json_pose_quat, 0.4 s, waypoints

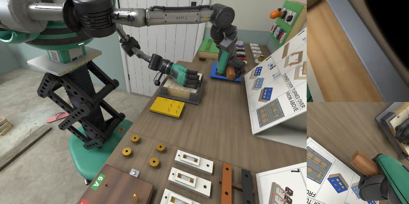R 762 37 943, 87 26 -41, -45 10 -89, 0, tips 15 66 99, 21 42 63, 6 40 64, -10 36 60, -21 34 58. L 615 103 853, 87 46 -18, -46 89 4, 8, tips 17 -31 106, 18 -65 108, 7 -43 73, -10 -40 65, -22 -39 59. Base. Camera 645 -493 1185, -31 72 -62, 92 38 -2
{"right": {"position": [0.762, 0.037, 0.943], "rotation": [0.468, -0.612, 0.576, -0.273], "gripper": 0.000, "thumb": [0.015, 0.066, 0.099], "index": [0.021, 0.042, 0.063], "middle": [0.006, 0.040, 0.064], "ring": [-0.010, 0.036, 0.060], "little": [-0.021, 0.034, 0.058]}, "left": {"position": [0.615, 0.103, 0.853], "rotation": [0.619, -0.171, 0.748, 0.167], "gripper": 0.008, "thumb": [0.017, -0.031, 0.106], "index": [0.018, -0.065, 0.108], "middle": [0.007, -0.043, 0.073], "ring": [-0.010, -0.040, 0.065], "little": [-0.022, -0.039, 0.059]}, "base": [0.000, 0.000, 0.000]}

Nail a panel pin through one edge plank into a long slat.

{"right": {"position": [0.761, 0.037, 0.944], "rotation": [0.471, -0.608, 0.583, -0.262], "thumb": [0.017, 0.085, 0.077], "index": [0.022, 0.041, 0.060], "middle": [0.007, 0.038, 0.061], "ring": [-0.011, 0.039, 0.056], "little": [-0.021, 0.035, 0.052]}, "left": {"position": [0.591, 0.099, 0.868], "rotation": [0.624, -0.165, 0.746, 0.163], "gripper": 0.006, "thumb": [0.018, -0.032, 0.106], "index": [0.018, -0.062, 0.107], "middle": [0.007, -0.043, 0.071], "ring": [-0.010, -0.041, 0.062], "little": [-0.021, -0.039, 0.056]}}
